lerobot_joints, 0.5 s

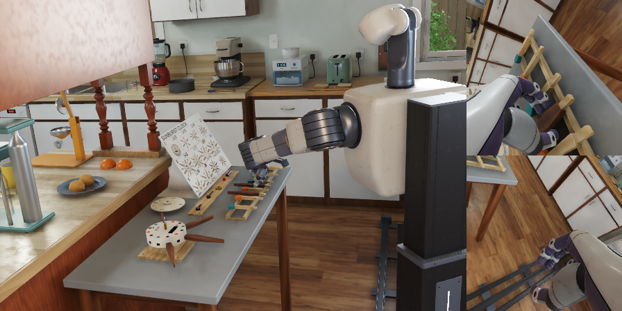R joints 66 69 -67 127 53 -74 58, 500 -270 1016, 0 0 -100, 100 0 0, 33, tips 15 23 125, 23 70 126, 6 71 126, -10 40 66, -21 39 60. L joints 66 17 -80 44 52 -37 -4, 775 166 829, 22 30 -93, -81 59 0, 31, tips 15 -24 124, 24 -70 125, 6 -70 125, -10 -40 66, -21 -39 59. Torso joints 731. Base. Camera -1110 835 1593, 91 -28 -30, -31 -95 -8
{"right_j1.pos": 66.3, "right_j2.pos": 69.5, "right_j3.pos": -67.2, "right_j4.pos": 127.0, "right_j5.pos": 52.6, "right_j6.pos": -74.5, "right_j7.pos": 58.5, "right_grip.pos": 34, "right_thumb_x.pos": 14.6, "right_thumb_y.pos": 22.8, "right_thumb_z.pos": 124.6, "right_index_x.pos": 23.4, "right_index_y.pos": 70.1, "right_index_z.pos": 125.7, "right_middle_x.pos": 5.9, "right_middle_y.pos": 70.5, "right_middle_z.pos": 125.7, "right_ring_x.pos": -9.8, "right_ring_y.pos": 40.3, "right_ring_z.pos": 65.9, "right_little_x.pos": -21.5, "right_little_y.pos": 39.2, "right_little_z.pos": 59.7, "left_j1.pos": 66.0, "left_j2.pos": 17.1, "left_j3.pos": -79.6, "left_j4.pos": 44.5, "left_j5.pos": 51.6, "left_j6.pos": -36.8, "left_j7.pos": -3.9, "left_grip.pos": 33, "left_thumb_x.pos": 14.9, "left_thumb_y.pos": -23.6, "left_thumb_z.pos": 124.2, "left_index_x.pos": 24.1, "left_index_y.pos": -69.9, "left_index_z.pos": 125.2, "left_middle_x.pos": 6.4, "left_middle_y.pos": -70.2, "left_middle_z.pos": 125.4, "left_ring_x.pos": -9.7, "left_ring_y.pos": -39.9, "left_ring_z.pos": 66.2, "left_little_x.pos": -21.0, "left_little_y.pos": -38.7, "left_little_z.pos": 59.3, "t1.pos": 730.9, "forward.pos": 0.0, "left.pos": 0.0, "turn_left.pos": 0.0}

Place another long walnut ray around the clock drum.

{"right_j1.pos": 66.3, "right_j2.pos": 69.5, "right_j3.pos": -67.2, "right_j4.pos": 127.1, "right_j5.pos": 52.6, "right_j6.pos": -74.5, "right_j7.pos": 58.5, "right_grip.pos": 34, "right_thumb_x.pos": 14.7, "right_thumb_y.pos": 22.6, "right_thumb_z.pos": 124.6, "right_index_x.pos": 23.4, "right_index_y.pos": 70.2, "right_index_z.pos": 125.7, "right_middle_x.pos": 5.8, "right_middle_y.pos": 70.4, "right_middle_z.pos": 125.6, "right_ring_x.pos": -9.8, "right_ring_y.pos": 40.3, "right_ring_z.pos": 66.1, "right_little_x.pos": -21.3, "right_little_y.pos": 39.2, "right_little_z.pos": 59.7, "left_j1.pos": 66.0, "left_j2.pos": 17.0, "left_j3.pos": -79.6, "left_j4.pos": 44.2, "left_j5.pos": 51.6, "left_j6.pos": -36.8, "left_j7.pos": -3.9, "left_grip.pos": 22, "left_thumb_x.pos": 14.9, "left_thumb_y.pos": -28.6, "left_thumb_z.pos": 124.2, "left_index_x.pos": 24.1, "left_index_y.pos": -65.9, "left_index_z.pos": 125.2, "left_middle_x.pos": 6.4, "left_middle_y.pos": -65.0, "left_middle_z.pos": 125.3, "left_ring_x.pos": -9.7, "left_ring_y.pos": -39.9, "left_ring_z.pos": 66.3, "left_little_x.pos": -21.6, "left_little_y.pos": -38.7, "left_little_z.pos": 59.3, "t1.pos": 730.8, "forward.pos": 0.0, "left.pos": -0.1, "turn_left.pos": 0.0}
